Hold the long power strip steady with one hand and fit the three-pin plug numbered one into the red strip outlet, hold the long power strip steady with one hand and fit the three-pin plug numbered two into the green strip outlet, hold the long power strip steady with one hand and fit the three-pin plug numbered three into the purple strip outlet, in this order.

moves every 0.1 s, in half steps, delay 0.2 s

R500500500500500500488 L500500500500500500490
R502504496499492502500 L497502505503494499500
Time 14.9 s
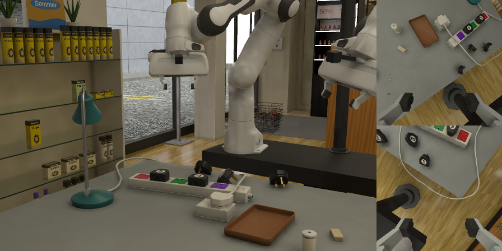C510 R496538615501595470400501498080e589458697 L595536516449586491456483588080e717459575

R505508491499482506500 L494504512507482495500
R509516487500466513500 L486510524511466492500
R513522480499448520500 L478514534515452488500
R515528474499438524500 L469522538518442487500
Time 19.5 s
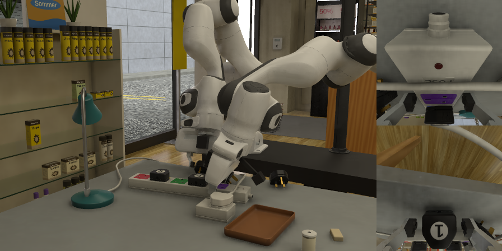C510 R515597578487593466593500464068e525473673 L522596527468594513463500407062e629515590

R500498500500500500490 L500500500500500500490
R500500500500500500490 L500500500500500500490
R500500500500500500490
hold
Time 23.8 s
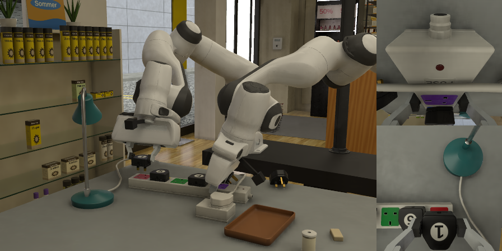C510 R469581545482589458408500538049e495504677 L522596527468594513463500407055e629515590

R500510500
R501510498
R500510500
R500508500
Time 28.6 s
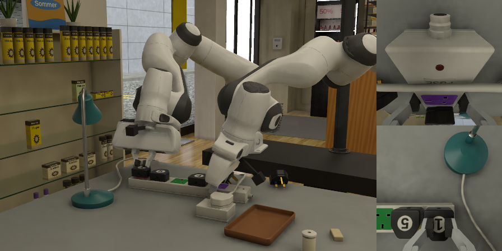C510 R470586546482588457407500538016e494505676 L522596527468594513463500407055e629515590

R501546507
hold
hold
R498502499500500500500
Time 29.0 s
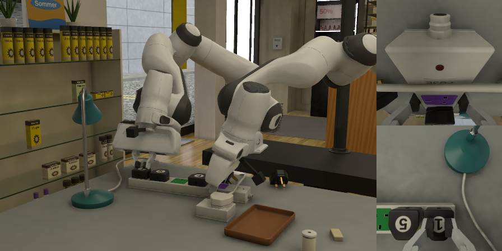C510 R470587546482588456407500537016e494506676 L522596527468594513463500407055e629515590

hold
hold
hold
hold
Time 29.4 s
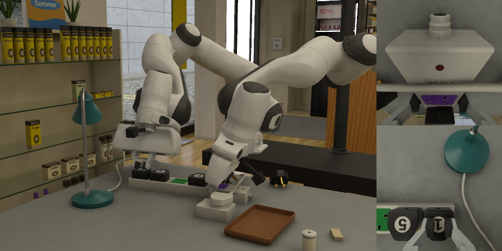C510 R469587546482588456407500538016e494505676 L522596527468594513462500407055e629515590

R501498498
R503496499
R502494501
R500494500
R498496499
hold
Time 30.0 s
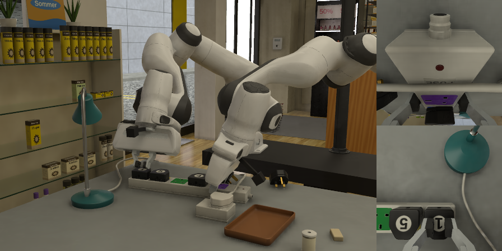C510 R470586546482588456407500538016e494505676 L522596527468594513463500407055e629515590

hold
R503500499503500499500
hold
R503500499501500498500
R500504500
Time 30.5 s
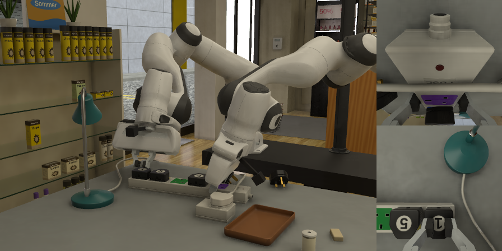C510 R470586546482589457407500538016e494505676 L522596527468594513463500407055e629515590

R500508500
R502514501
R499516502
R501520503
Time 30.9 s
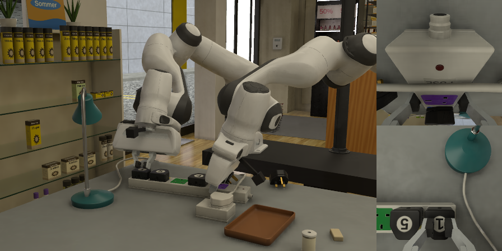C510 R470587546483589457407500538016e494505676 L522596527468594513463500407055e629515590

R500526504
R500532504
R500536504
R499538506
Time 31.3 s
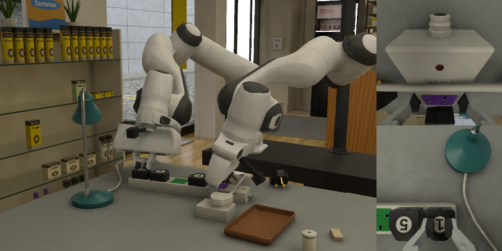C510 R470587546482588456407500538016e494505676 L522596527468594513463500407055e629515590

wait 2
R501516503503500499500 L498502499500500500515
R504494500500500500540
R520482501500496500540
R539474502502494501540 L500498500
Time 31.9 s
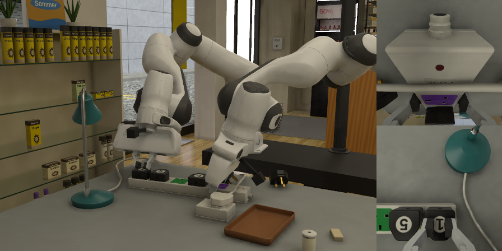C510 R470587546482588457407500538016e495505676 L522596527468594513462500407055e629515590

R575478507503490499540e509470509 L504482500
R605482510505488498540e514464507 L510458498
R614484513507486499535e520462501 L528432494499500502500
R618486511507484499500e521464497 L554422487496500503500
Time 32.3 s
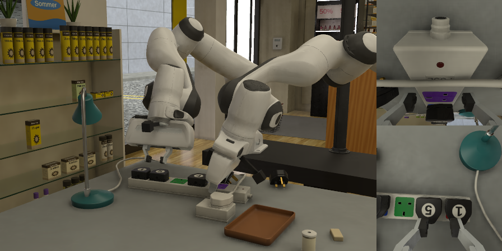C510 R483583547485589456405500532044e496500677 L522593527468594513463500407070e629514590

R619492513505484498500e522470496 L575426480496498503500
R622492512505486498500e524474492 L590442481496500503500
R620494511505486498500 L602460476496500503500
R620496511505484498500 L606470477496498503500
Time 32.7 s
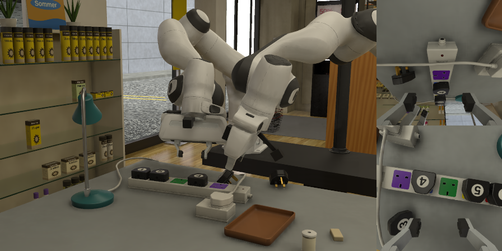C510 R509580550490591459402499521060e501492677 L535577524465593511463497407070e634497596

R618500511505484498500 L607480476496498503500e548434511
R620502511505486498500 L607488476496500503500e548444507
R619504513504486500500 L602498476496500503500e543454499
R617508512503486499500 L589508480496500503500e536466496
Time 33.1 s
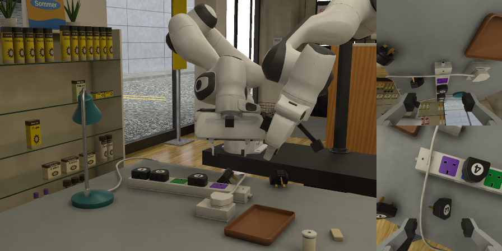C510 R535579552495592461401499510068e507487674 L558571519461592507464492407070e645480599

R609512510504488497500 L563514487
R594516509504490497500 L539512490
R568514508 L516508495
R542510506500496500500
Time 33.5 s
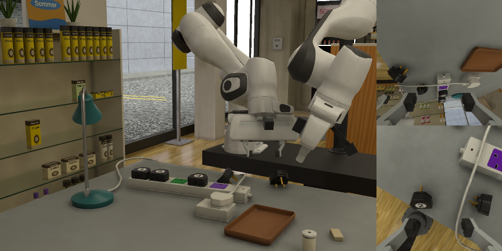C510 R560581554500593463400500501068e513486668 L575572515459591505464489407070e653471598

R517504502
hold
L500500500500498500500
hold
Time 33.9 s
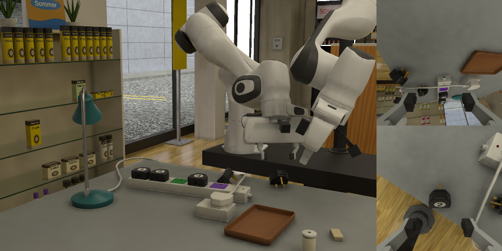C510 R568583555500593463400500498068e516487664 L576573514460591505464490407070e654471598

R500500500
L500500500
R501508498
R500522496e494518490
R499536493503500499500
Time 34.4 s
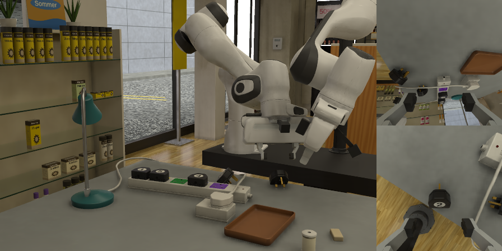C510 R568583555501593463400500498068e516487664 L576573514460591505465490407070e654471598

R497544492
R502542492
R501536494
R500524496
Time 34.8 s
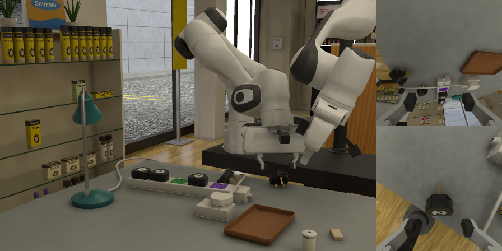C510 R568591553501594465400500498068e515492661 L576573514460591505465490407070e654471598

R501516498
R501508498
hold
hold
